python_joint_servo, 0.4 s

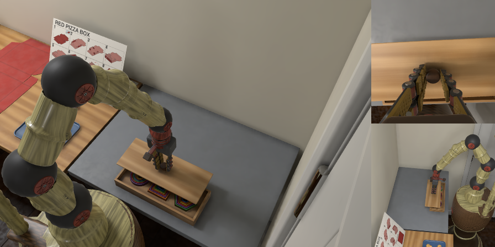R joints 22 -9 42 118 2 28 -15, 375 -134 116, 3 0 -100, -16 -99 -1, 28. Torso joints 266. Base. Camera -272 -452 1253, 59 21 -78, 34 -94 0
arm.servo_j([0.384, -0.164, 0.735, 2.053, 0.032, 0.488, -0.256])
arm.gripper.move(0.028)
torso.move(0.266)
base.move(0.000, 0.000, 0.000)

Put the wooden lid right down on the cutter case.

arm.servo_j([0.453, -0.187, 0.752, 2.104, 0.033, 0.452, -0.326])
arm.gripper.move(0.021)
torso.move(0.263)
